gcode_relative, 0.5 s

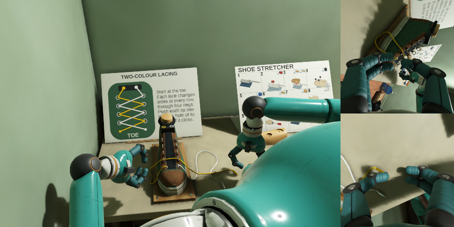R 412 -252 25, 1 -1 -100, -86 -52 -1, 32, tips 0 -25 129, 12 23 131, -12 24 131. L 524 72 108, 37 -78 -50, 28 -42 86, 13, tips 0 16 129, 12 -15 130, -12 -14 131. Base. Camera -125 320 613, 79 -42 -44, -49 -87 -5

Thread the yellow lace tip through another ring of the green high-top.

T1 G91 G1 X3.5 Y24.4 Z10.8 A0.1 B0.3 C-36.5 S31.8
T2 G91 G1 X-0.1 Y-0.1 Z0.3 A0.0 B0.0 C0.0 S13.0
